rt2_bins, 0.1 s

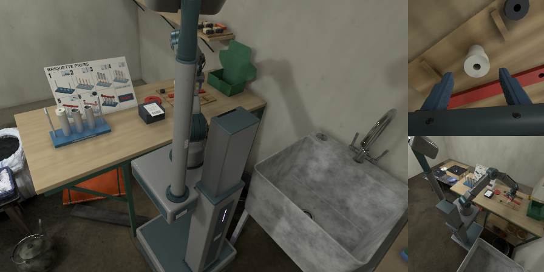R 534 -395 101, 11 -6 -99, 50 87 0, 62. Base. Camera -500 478 866, 54 -54 -65, -63 -77 11

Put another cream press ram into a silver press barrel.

0 128 128 128 128 129 129 110 128 128 128
